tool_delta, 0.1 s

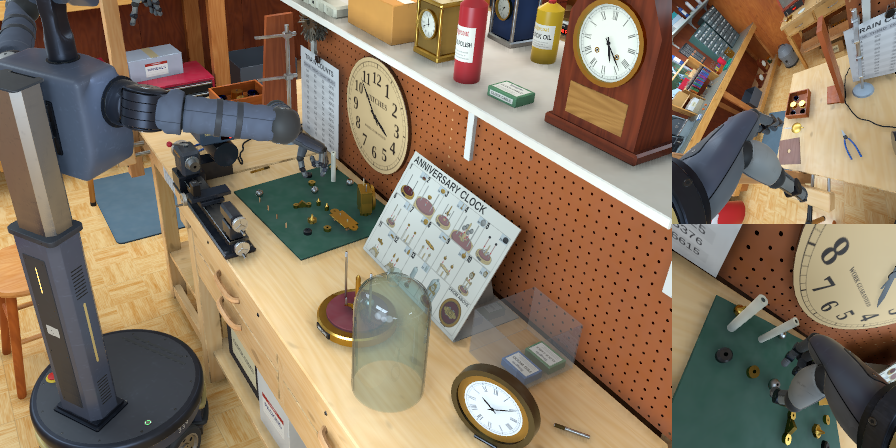R -62 1046 1917, 3 98 -21, 99 1 15, 22, tips 15 21 124, 15 73 125, 7 43 74, -10 40 66, -21 39 60. L -581 654 2196, 0 100 0, -48 0 -88, 96, tips 15 12 123, 21 -106 124, 4 -106 125, -13 -107 122, -28 -104 102. Base. Camera 1111, 0 54 84, 100 0 0

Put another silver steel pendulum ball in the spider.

R498501508500500500501t500500500i500500500m500500500r500500500l501500500 L500500500 B500500500
